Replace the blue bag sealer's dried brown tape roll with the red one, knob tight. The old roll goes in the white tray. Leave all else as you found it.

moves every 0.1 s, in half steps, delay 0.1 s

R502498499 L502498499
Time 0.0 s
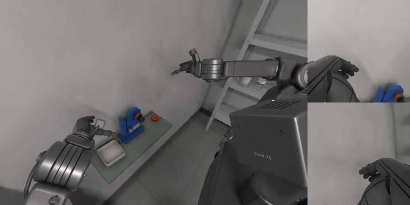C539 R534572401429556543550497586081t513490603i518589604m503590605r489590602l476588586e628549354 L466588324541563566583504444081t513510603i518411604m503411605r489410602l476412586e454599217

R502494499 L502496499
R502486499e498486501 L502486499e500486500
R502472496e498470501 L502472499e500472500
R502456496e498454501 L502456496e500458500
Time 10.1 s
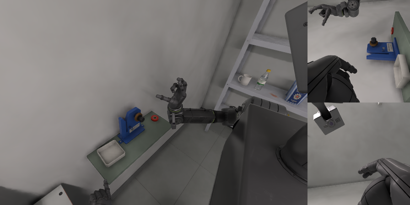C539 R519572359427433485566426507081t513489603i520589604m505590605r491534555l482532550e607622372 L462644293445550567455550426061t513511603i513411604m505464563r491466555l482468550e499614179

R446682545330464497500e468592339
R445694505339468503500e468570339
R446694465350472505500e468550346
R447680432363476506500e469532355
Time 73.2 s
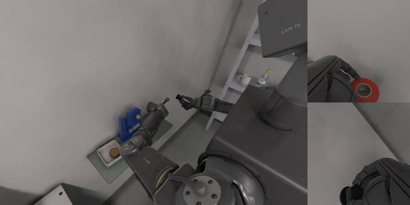C539 R554631426425500566522594525023t512521604i520556604m505557605r491536547l482535543e651613373 L515652425536571560585501447033t514492605i513432606m505462553r491464547l482465543e495612316

L499490454508522539500
L497488443507528549500
L495488437509530555500
L492488437510532556500
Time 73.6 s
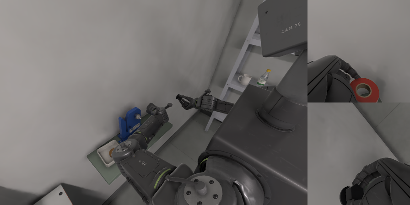C539 R554631426425500566522594525023t512521604i520556604m505557605r491536547l482535543e651613373 L515651419527576559576521438033t514492605i513432606m505462553r491464547l482465543e488612311

L491488438510532556500e448484461
L490488441509532558500e448478463
L489490442510532559500e451474466
L485490444510532559500
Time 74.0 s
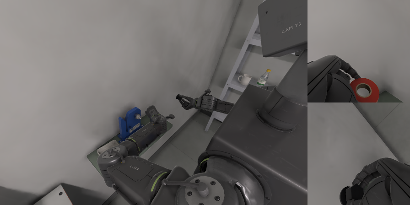C539 R554631426425500566522594526023t512521604i520556604m505557605r491536547l482535543e651613373 L513649408511579560550548428033t514492605i513432606m505462553r491464547l482465543e478610303

L483490444510532559500
L479490446509532558500
L479490449509532558500e458468464
L476490451509534558500e460464467
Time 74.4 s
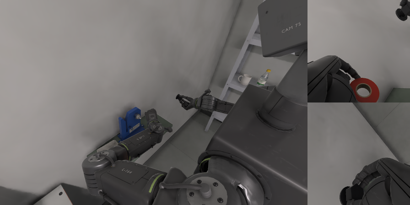C539 R554631426425500566522594526023t512521604i520556604m505557605r491536547l482535543e651613373 L509648398494577564514564425033t514492605i513432606m505462553r491464547l482465543e470606296

L474492452510532559500e461462466
L471492455509532558500e465462464
L469492459510530556500t500487499e469462466
L464492469507528549500e474466470
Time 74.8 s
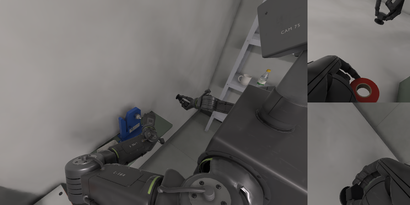C539 R554631426425500566522594525023t512521604i520556604m505557605r491536547l482535543e651613373 L504646390481568571475566429033t514492605i513432606m505462553r491464547l482465543e463599290

L461494483506522540500e481474477
L461496500504516527500e489482488
L465498510503510515500e496492498
L475498513502504506500e498492504
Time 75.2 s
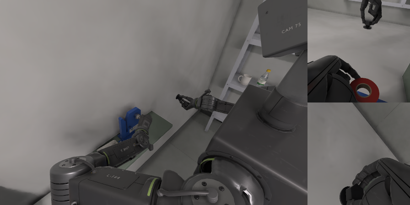C539 R554631426425500566522594526023t512521604i520556604m505557605r491536547l482535543e651613373 L497645387475559577449559438033t514492605i513432606m505462553r491464547l482465543e460594285

L484498509e501498504
Rm500492497
L497498500
hold
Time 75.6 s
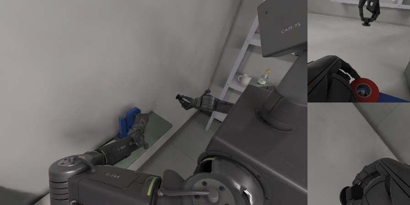C539 R554631426425500566522594525023t512521604i520556604m505557605r491536547l482535543e651613373 L494645389475558577446558439033t514492605i513432606m505462553r491464547l482465543e460593286

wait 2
L502498499
L501498502
L500498503
L497498502
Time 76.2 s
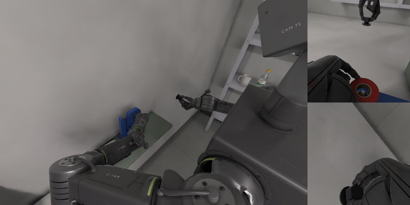C539 R554631426425500566522594525023t512521604i520556604m505557605r491536547l482535543e651613373 L494645390475558577446558439033t514492605i513432606m505462553r491464547l482465543e460593286

L493498505
L492498506
L492500506
L492498506
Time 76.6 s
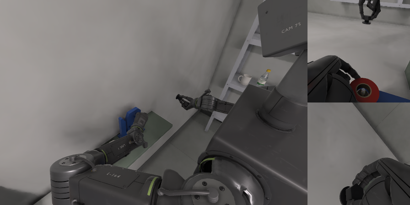C539 R554631426425500566522594525023t512521604i520556604m505557605r491536547l482535543e651613373 L492645391475558577446558439033t514492605i513432606m505462553r491464547l482465543e460593286

L492498506
L490498507
L490498507
L492498506
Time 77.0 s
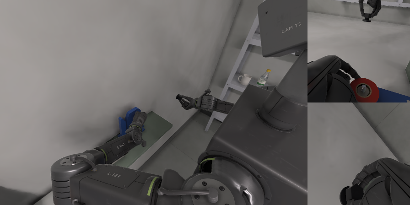C539 R554631426425500566522594525023t512521604i520556604m505557605r491536547l482535543e651613373 L491645393475558577446558439032t513492605i513432606m505462553r491464547l482465543e460594287

hold
hold
L497500500
hold
hold
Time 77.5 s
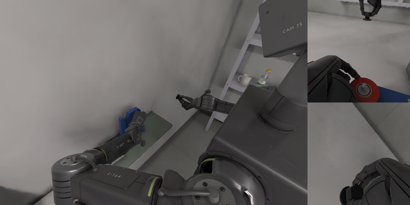C539 R554631426425500566522594526023t512521604i520556604m505557605r491536547l482535543e651613373 L490644393475558577446558439033t514492605i513432606m505462553r491464547l482465543e460594287

L500498497
Rt502517495i499492498m500491496
hold
hold
L500498497
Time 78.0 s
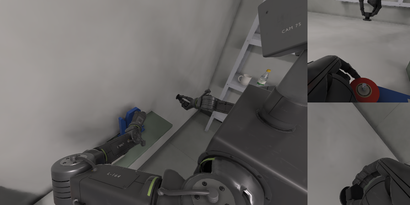C539 R554631426425500566522594525023t512521604i520556605m506557605r491536547l482535543e651613373 L490644393475558577446558439033t514492605i513432606m505462553r491464547l482465543e460594287

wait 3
Lt499488499i500511498
Lt500495500i500505500
Lt500501500i500499500
hold
Lt500502500i500499500
Lt500502500i500498500
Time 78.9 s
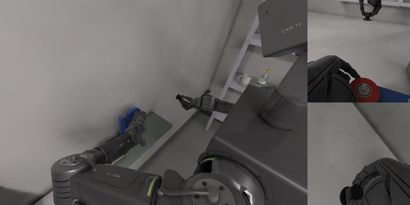C539 R554631426425500566522594525023t512521604i520556605m506557605r491536547l482535543e651613373 L490644393475558577446558439035t514494605i513430606m505462553r491464547l482465543e460594287

Lt500504500i500496500
Lt500504500i500494500m500501504r500500503l501502502
Lt499503500m500501506r500501503l500501502
Lt499501500m500501506r500502506l500502505
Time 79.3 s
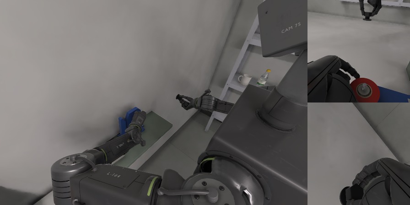C539 R554631426425500566522594525023t512521604i520556605m506557605r491536547l482535543e651613373 L490644393475558577446558439041t514497605i513425606m505463555r491464548l482466544e460594287

Lm500500505r500500504l500501504
Lm500500504r500500503l501500502
Lr500500502l501500501
Lr500500502l501500501
